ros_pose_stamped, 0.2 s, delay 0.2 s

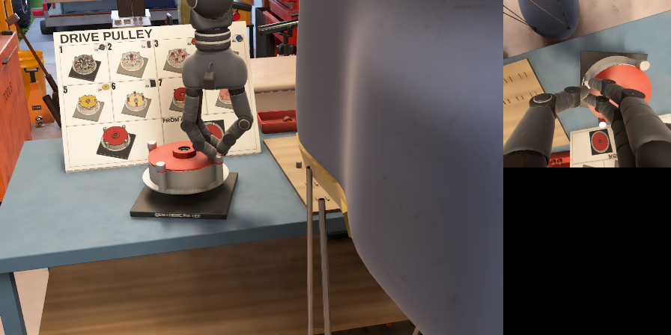R 550 174 119, 0 -1 -100, 41 91 0, 0, tips 0 -8 174, 15 11 177, -15 4 175. Camera -428 410 534, 87 -26 -42, -30 -95 -2
pose: {position: {x: 0.5503, y: 0.1740, z: 0.1188}, orientation: {x: 0.207, y: 0.978, z: -0.002, w: 0.002}}
gripper: {position: 0.0000}
thumb: {thumb_x: 0.0000, thumb_y: -0.0082, thumb_z: 0.1740}
index: {index_x: 0.0152, index_y: 0.0109, index_z: 0.1772}
middle: {middle_x: -0.0152, middle_y: 0.0040, middle_z: 0.1754}

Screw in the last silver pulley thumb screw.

pose: {position: {x: 0.5475, y: 0.1704, z: 0.1169}, orientation: {x: 0.441, y: 0.898, z: -0.005, w: 0.001}}
thumb: {thumb_x: 0.0000, thumb_y: -0.0020, thumb_z: 0.1712}
index: {index_x: 0.0152, index_y: 0.0027, index_z: 0.1739}
middle: {middle_x: -0.0152, middle_y: 0.0012, middle_z: 0.1743}
